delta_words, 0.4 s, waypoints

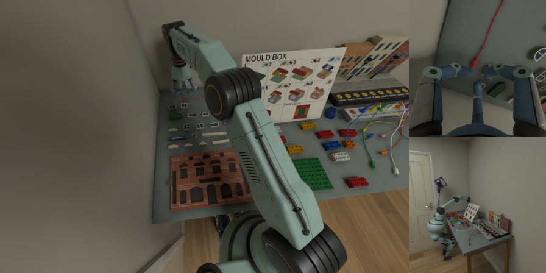R -103 491 545, 0 100 -1, 13 -1 -99, 23, tips 0 -20 133, 17 10 132, -17 10 132. Base. Camera 552, 0 87 50, 100 0 0

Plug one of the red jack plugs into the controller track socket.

R down 65 away 4 ccw 3 close 1t500500500i500500500m500500500 B500500500
